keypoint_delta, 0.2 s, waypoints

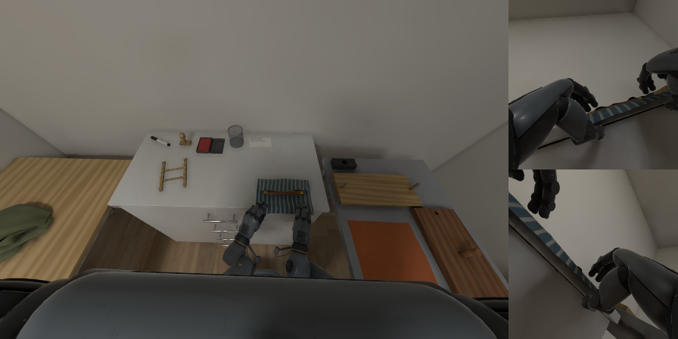R 206 718 279, 32 37 87, 0 -92 40, 40, tips 17 19 124, 26 75 125, 6 75 124, -13 40 67. L 42 718 282, 56 33 76, -2 92 -39, 40, tips 17 -19 123, 26 -75 124, 6 -76 124, -13 -40 67. Base. Head 2 55. Camera 1576, 0 82 57, 100 0 0

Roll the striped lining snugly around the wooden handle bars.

R499498499501493502501513495t500505500i500494500m500495500r500500499 L500500499501491504501508497t500495500i500504500m500504500r500500500 B500500500 E499499
